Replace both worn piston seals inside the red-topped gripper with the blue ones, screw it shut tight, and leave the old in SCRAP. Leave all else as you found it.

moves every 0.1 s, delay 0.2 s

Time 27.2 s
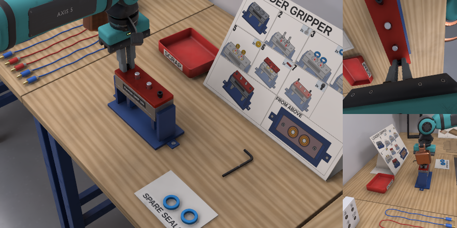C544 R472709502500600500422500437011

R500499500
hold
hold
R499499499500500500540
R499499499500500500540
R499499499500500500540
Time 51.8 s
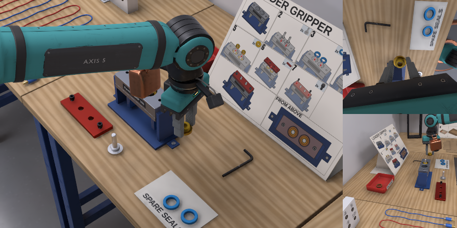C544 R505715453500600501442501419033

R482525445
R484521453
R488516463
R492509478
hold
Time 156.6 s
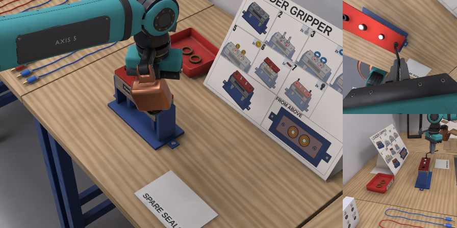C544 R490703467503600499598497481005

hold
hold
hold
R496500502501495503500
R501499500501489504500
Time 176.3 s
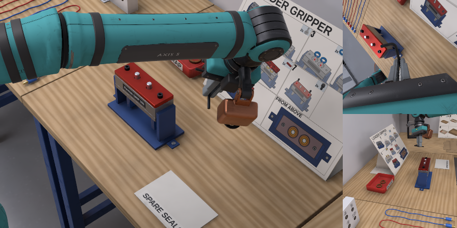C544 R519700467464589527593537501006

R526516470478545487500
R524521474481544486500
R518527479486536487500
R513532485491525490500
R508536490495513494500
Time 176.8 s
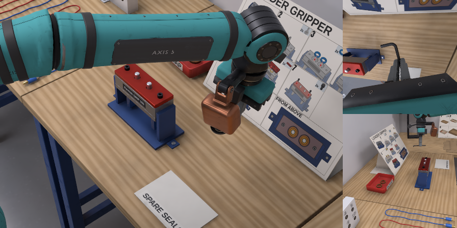C544 R532706454490599507574512434006

R505537494
R502538496
R500538498
R499535500
R498533500
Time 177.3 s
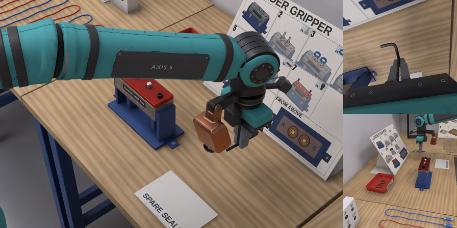C544 R536723449500600500557500418006

R498527500
R499523500
R499517500
R499514500
R499509500
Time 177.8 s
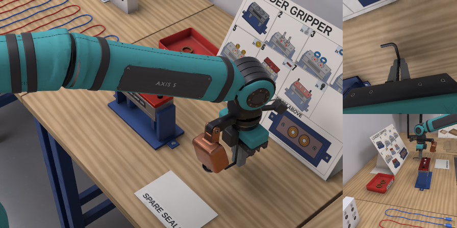C544 R536736449500600500557500418006

R499506500
R499503500
hold
hold
hold
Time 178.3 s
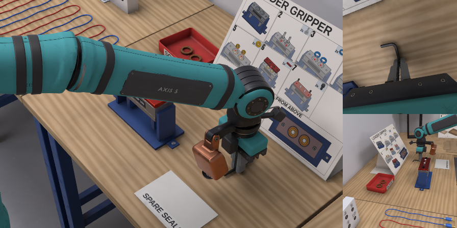C544 R536740449500600500557500418006

R499499500500500500520
hold
hold
hold
hold
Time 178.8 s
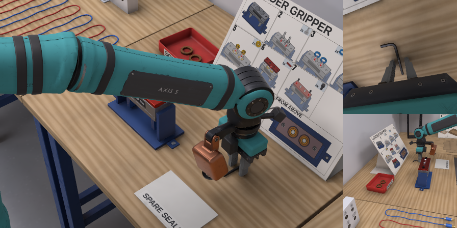C544 R536740449500600500557500418026

hold
R499487500500500500534
R498474500
R498459499
R496452498
R494446495
R491441493
R488437491
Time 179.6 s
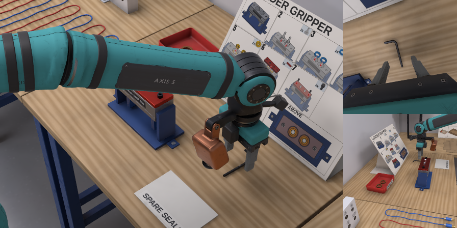C544 R536727449500600500557500418060

R487436490
R486436490
R487439491
R489448493
R492460494
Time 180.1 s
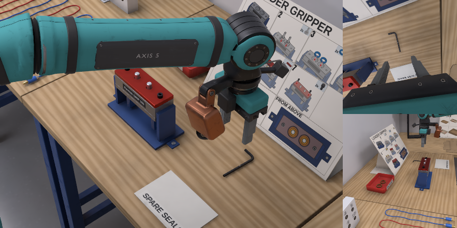C544 R531701445500600500557500418060

R495477496
R497489498
hold
hold
hold
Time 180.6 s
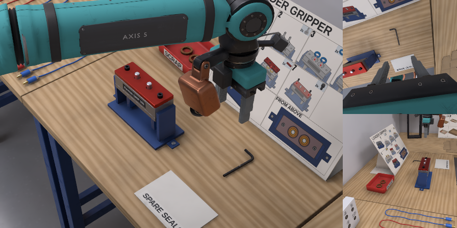C544 R528688443500600500557500418060

hold
hold
hold
hold
hold
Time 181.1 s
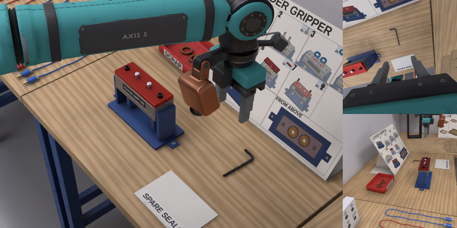C544 R528688443500600500557500418060

hold
hold
hold
hold
hold
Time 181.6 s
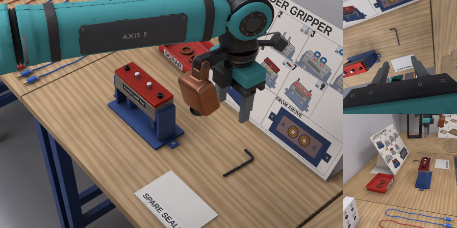C544 R528688443500600500557500418060

done
